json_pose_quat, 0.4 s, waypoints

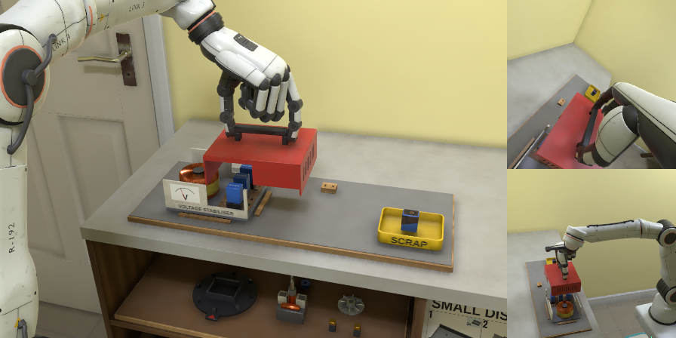R 593 -192 1037, -1 -1 -100, -3 -100 1, 63, tips 21 10 176, 21 124 178, 9 64 90, -14 60 80, -31 60 72. Camera -299 -429 1462, 84 24 -48, 25 -97 -4
{"arm": {"position": [0.593, -0.192, 1.037], "rotation": [0.004, 1.000, -0.013, -0.003], "gripper": 0.063, "thumb": [0.021, 0.010, 0.176], "index": [0.021, 0.124, 0.178], "middle": [0.009, 0.064, 0.090], "ring": [-0.014, 0.060, 0.080], "little": [-0.031, 0.060, 0.072]}}

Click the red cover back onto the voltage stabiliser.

{"arm": {"position": [0.615, -0.092, 1.032], "rotation": [0.000, 1.000, -0.026, -0.006], "gripper": 0.047, "thumb": [0.023, 0.054, 0.169], "index": [0.024, 0.081, 0.172], "ring": [-0.014, 0.061, 0.080], "little": [-0.030, 0.059, 0.072]}}
